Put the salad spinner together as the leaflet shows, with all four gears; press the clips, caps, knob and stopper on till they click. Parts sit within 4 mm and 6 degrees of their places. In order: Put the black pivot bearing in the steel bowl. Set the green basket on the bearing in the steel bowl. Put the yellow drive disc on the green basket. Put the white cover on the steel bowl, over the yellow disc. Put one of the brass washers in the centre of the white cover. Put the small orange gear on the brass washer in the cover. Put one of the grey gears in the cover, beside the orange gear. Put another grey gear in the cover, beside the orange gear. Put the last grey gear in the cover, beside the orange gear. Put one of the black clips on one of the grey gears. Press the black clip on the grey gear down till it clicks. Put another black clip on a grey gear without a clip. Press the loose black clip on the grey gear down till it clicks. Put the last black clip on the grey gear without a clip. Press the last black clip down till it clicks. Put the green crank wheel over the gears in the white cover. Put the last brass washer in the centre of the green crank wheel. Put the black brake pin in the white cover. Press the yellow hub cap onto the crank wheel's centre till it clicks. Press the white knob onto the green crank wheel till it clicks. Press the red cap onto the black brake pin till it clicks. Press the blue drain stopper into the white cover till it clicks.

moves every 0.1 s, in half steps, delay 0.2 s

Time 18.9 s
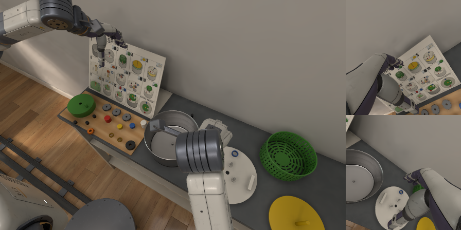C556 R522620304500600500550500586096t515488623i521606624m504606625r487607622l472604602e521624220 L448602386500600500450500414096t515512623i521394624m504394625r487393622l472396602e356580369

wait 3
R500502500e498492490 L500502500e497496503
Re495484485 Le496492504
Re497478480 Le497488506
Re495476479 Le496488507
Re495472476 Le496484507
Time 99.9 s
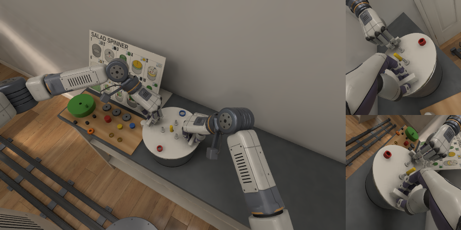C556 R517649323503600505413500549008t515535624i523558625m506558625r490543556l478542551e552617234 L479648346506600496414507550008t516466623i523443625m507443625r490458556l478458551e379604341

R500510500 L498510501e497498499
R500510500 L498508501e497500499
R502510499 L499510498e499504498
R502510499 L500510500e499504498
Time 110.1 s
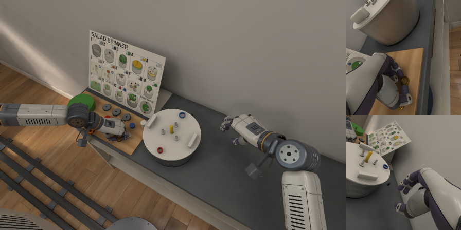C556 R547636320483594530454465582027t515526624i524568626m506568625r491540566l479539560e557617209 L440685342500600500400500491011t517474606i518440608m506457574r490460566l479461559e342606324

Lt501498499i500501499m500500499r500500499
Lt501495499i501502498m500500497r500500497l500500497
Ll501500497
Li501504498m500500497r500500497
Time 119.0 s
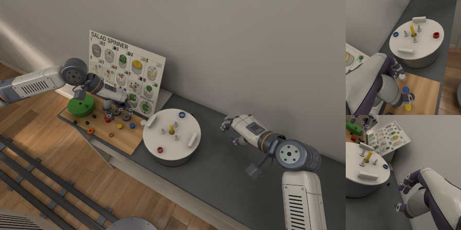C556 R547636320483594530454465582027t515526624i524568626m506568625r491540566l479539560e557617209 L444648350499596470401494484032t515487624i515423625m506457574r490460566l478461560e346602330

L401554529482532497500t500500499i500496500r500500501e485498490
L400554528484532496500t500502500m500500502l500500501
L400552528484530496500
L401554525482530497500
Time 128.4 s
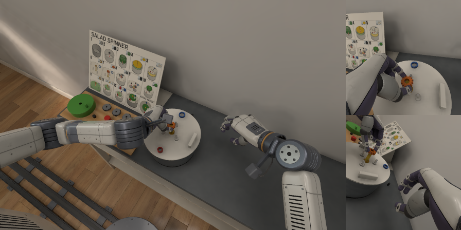C556 R547636320483594530454465582027t515526624i524568626m506568625r491540566l479539560e557617209 L496641335547588507506504400011t516471624i515434625m507455563r490457556l478459551e399630322

L500540500
L501530502
L501518502
L501510502
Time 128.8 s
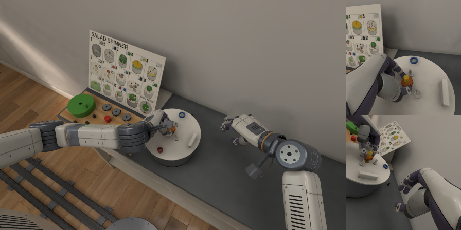C556 R547636320483594530454465582027t515526624i524568626m506568625r491540566l479539560e557617209 L496650335547588507506504400011t516471624i515434625m507455563r490457556l478459551e397632320

hold
hold
hold
Lt500496499i500504499
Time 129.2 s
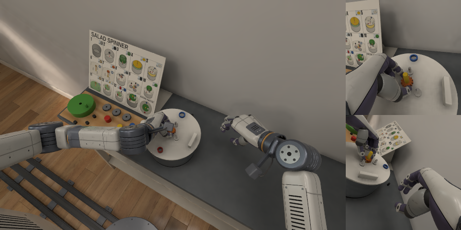C556 R547636320483594530454465582027t515526624i524568626m506568625r491540566l479539560e557617209 L497652335547588506506504400012t516472624i515434625m507455563r490457556l478459551e396632320

L500502500t499500500i500501500
Lt500502500i500498500
Lt500504500i500496500
Lt500504500i500495500
Lt500504500i500497500m500500501r500501501l500500501
Lm500501505r500502503
L502490499m500502507r500501503l500502505
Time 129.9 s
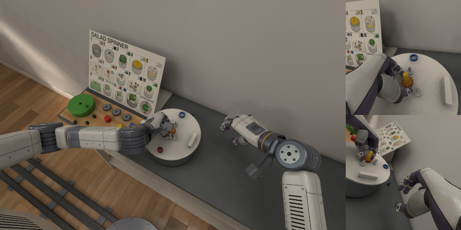C556 R547636320483594530454465582027t515526624i524568626m506568625r491540566l479539560e557617209 L497652335547588506506504400019t516476624i515429625m507455563r490457556l478459551e396632320

L502474499m500501507r500501506l500501503
L500454500m500500506r500501505
L500442500t499500500m500500502r500500504l501502503
L500450500m500500502r500500502l501502503e516484516
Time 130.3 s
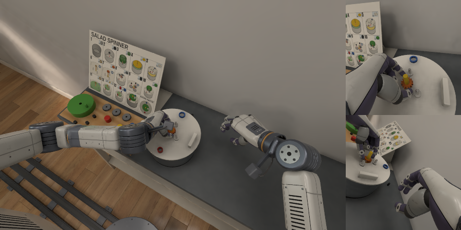C556 R547636320483594530454465582027t515526624i524568626m506568625r491540566l479539560e557617209 L497647335547588506506504400019t516477624i515429625m507457571r490459562l478460555e398631321

L501474502m499500502r500500502l501501503
hold
Lm500499501r500501501
Ll500499501
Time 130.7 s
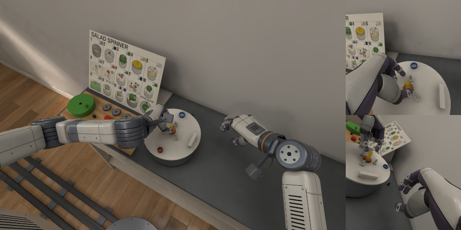C556 R547636320483594530454465582027t515526624i524568626m506568625r491540566l479539560e557617209 L497641335547588506506504400019t515477624i515429625m506457574r490459565l479462558e400629323

hold
Lt500504501i500495501m500500504
Lt500514502i500484502m499498520
Lt500526501i503475501m498477542
Lt500529498i507474498m498449545
Lt501520496i508482496m501442527
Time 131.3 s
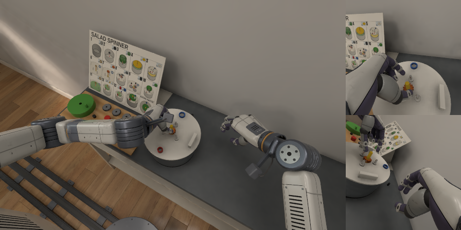C556 R547636320483594530454465582027t515526624i524568626m506568625r491540566l479539560e557617209 L497641335547588506506504400035t515486626i515417627m506456588r490460566l479461559e400629323

Lm502464507
Lt500504499m502483499
hold
hold
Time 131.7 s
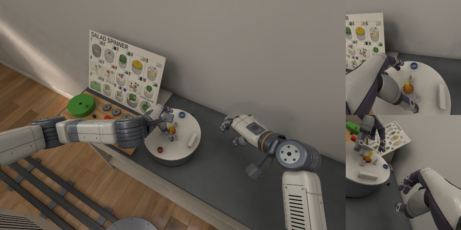C556 R547636320483594530454465582027t515526624i524568626m506568625r491540566l479539560e557617209 L497641335547588506506504400096t515511623i523398625m506398625r490460566l479461559e400629323

hold
L482502513502508503500t500488501i501510500m500513500
L462506527503516510500
L439510542504526514500t500486500i500509499m500512500
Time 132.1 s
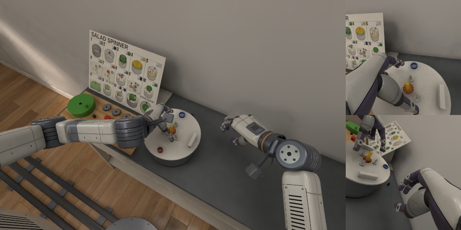C556 R547636320483594530454465582027t515526624i524568626m506568625r491540566l479539560e557617209 L497641335547588506506504400096t515512623i523398626m506395625r490460566l479461559e398629323

L429512548505532516500t500488500i500508499m500511500e402464531
L423514554506534518500t500494501i500501500m500504500e395454531
L423514554506534518500t500495500i500504500m500504500e397450525
L423514554506534518500t500494500i500503500e401448516
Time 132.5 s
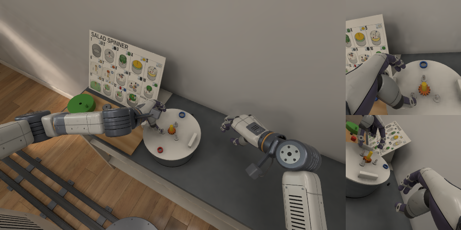C556 R547636321483594530454465582027t515526624i524568626m506568625r491540566l479539560e557617209 L484643343538592502487507401067t515494624i524412625m506412625r490460566l479461559e380623329

L424516553506534518500t500488499i500507500m500505500r500499498l500500498e407446510
L426520552506534518500t500498500i500502500m500502500r500499500l500501500e415446505
L430526550506534518500t500504500r500500501l500500501
L431534549506534518500m500499500
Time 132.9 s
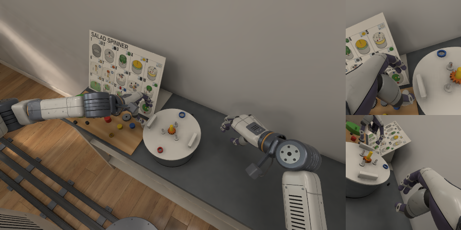C556 R547636320483594530454465582027t515526624i524568626m506568625r491540566l479539560e557617209 L468646354526597498463508408054t515485624i524417625m506416625r490460565l479461558e361612332

L434542545506534518500i500499500
L439552542506534518500
L442560540507534517500
L446566538506534518500
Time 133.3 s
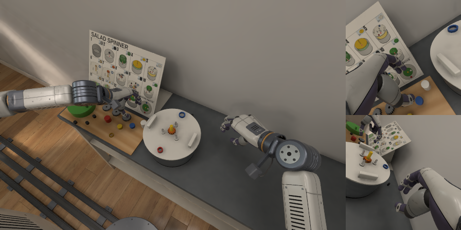C556 R547636320483594530454465582027t515526624i524568626m506568625r491540566l479539560e557617209 L454654363513599497441505420060t515491624i524416625m506415625r490460566l478461560e350604331

L452566533505530516500
L466560522504520511500
L484552509
L497532502
